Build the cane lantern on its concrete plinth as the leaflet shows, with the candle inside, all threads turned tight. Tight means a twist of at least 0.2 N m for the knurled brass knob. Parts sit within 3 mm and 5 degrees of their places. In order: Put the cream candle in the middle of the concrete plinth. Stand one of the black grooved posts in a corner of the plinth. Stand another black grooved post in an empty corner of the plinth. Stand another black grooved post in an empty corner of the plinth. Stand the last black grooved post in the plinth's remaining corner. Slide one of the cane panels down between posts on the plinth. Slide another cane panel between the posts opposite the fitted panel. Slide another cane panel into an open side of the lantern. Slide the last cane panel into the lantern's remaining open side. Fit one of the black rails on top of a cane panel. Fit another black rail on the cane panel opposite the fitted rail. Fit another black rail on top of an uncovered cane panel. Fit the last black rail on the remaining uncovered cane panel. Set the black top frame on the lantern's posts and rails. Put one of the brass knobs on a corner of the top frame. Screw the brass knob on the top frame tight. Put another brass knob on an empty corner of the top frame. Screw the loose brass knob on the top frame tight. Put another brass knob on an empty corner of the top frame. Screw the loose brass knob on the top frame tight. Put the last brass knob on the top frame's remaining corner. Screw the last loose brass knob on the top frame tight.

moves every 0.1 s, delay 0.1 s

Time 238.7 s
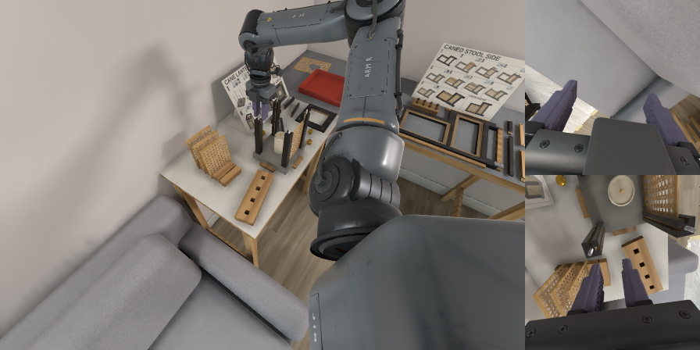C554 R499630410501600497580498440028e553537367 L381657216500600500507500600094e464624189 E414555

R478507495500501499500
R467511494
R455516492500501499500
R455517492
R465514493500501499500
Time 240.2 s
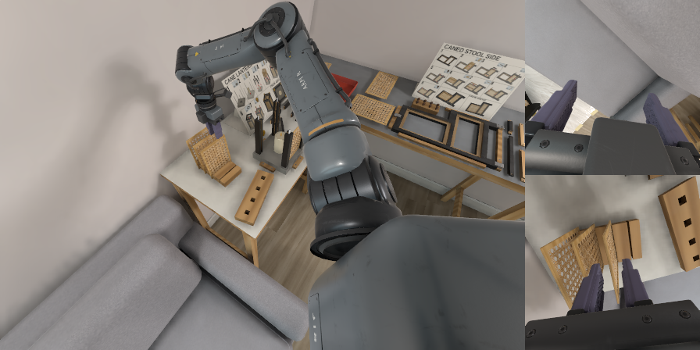C554 R454646402505600497577494436028e510547369 L381657215500600500507500600094e464624189 E414555

hold
R501507500
R501514499499500499500
R501521499498500498500
R500523500
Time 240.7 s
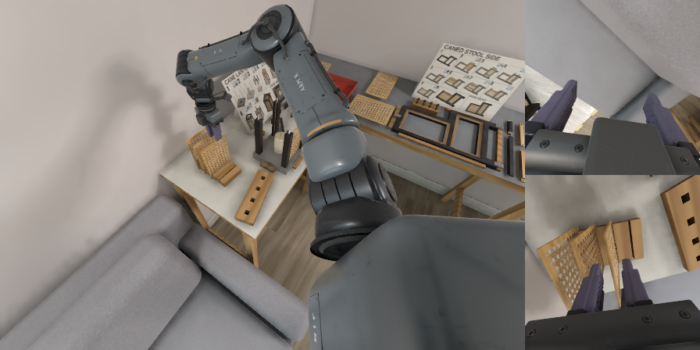C554 R454649402505600496577493436028e509548369 L381657216500600500507500600094e464624189 E414555

R501520500
R500514500
R500508500
R500502500
hold
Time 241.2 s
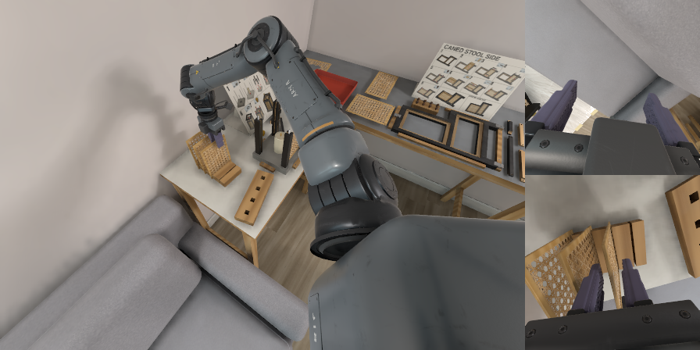C554 R454658402506600495577492436028e506552369 L381657215500600500507500600094e464624189 E414555

R500500500500500500472
hold
hold
hold
hold
hold
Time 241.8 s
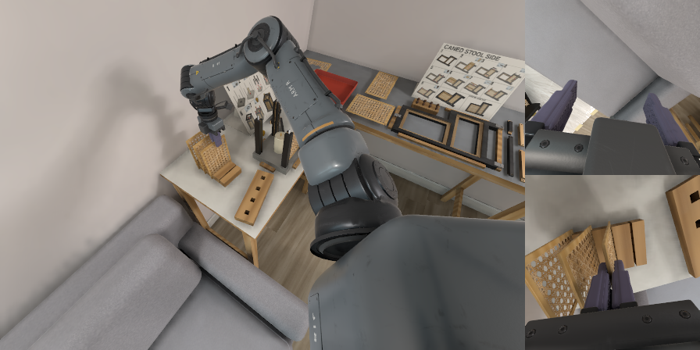C554 R454658402506600495577492436008e506552369 L381657215500600500507500600094e464624189 E414555

hold
hold
R500490500
R500480500
R501473502
R504470503
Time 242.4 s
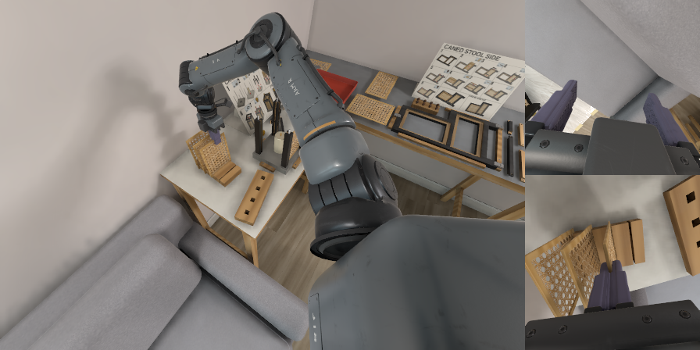C554 R454654402506600495577492436003e507550369 L381657215500600500507500600094e464624189 E414555

R514466508
R524462515501499500500
R530459520501498501500e528481501
R533457521e525473495
R535454522501499500500e521469491
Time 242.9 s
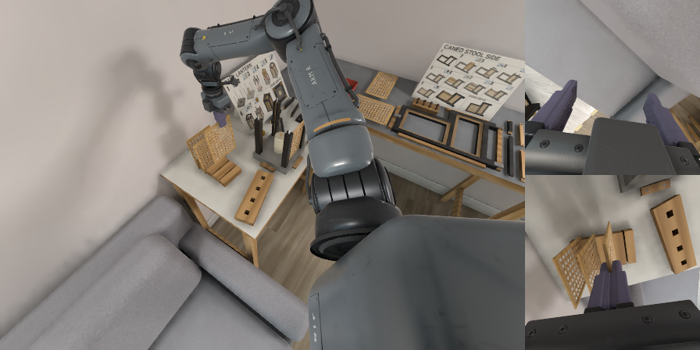C554 R463635408505600496578494437003e518542369 L381657216500600500507500600094e464624189 E414555

R536454523501498501500e518468488
R535455522501498501500e514470486
R535455522501498501500e510475487
R533457521
R530462519501499500500
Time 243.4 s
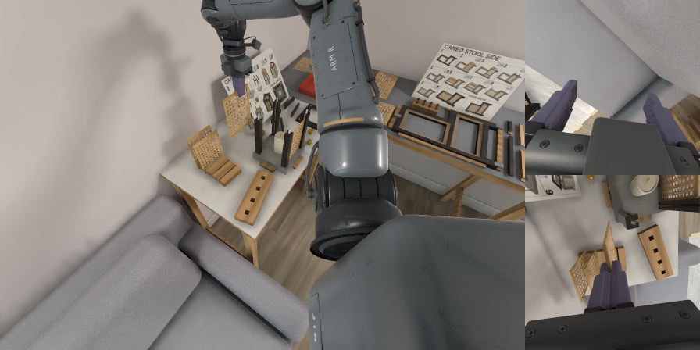C554 R482609420502600498580497440003e528526363 L381657215500600500507500600094e464624189 E414555

R524470516501499500500
R518478512500499500500
R513487508500499500500
R509492506
R510494506
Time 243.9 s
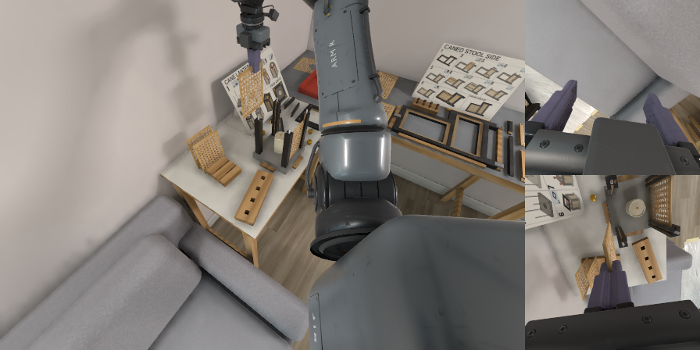C554 R495594428502600498581498441003e528520359 L381657216500600500507500600094e464624189 E414555

R513493508501499500500
R512495508
R510498507
R512501508500500501500
R514501509
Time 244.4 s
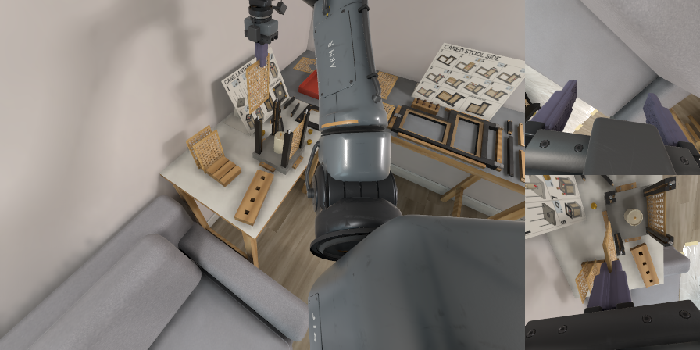C554 R501591431501600499582498442003e528520359 L381657215500600500507500600094e464624189 E414555

R513500509501499501500
R512501508
R512503508
R513505508500499500500
R508503505
